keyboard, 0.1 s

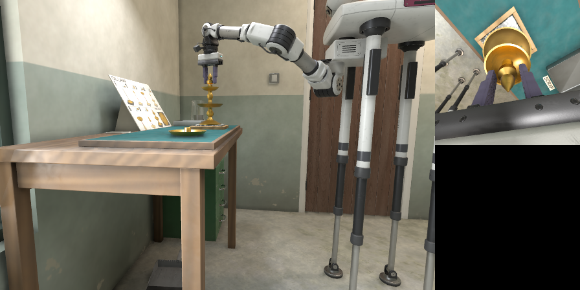R -35 -151 1225, -1 100 0, -86 -1 51, 39. Base. Camera 894, 0 12 99, 100 0 0

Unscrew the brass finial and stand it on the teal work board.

> e12
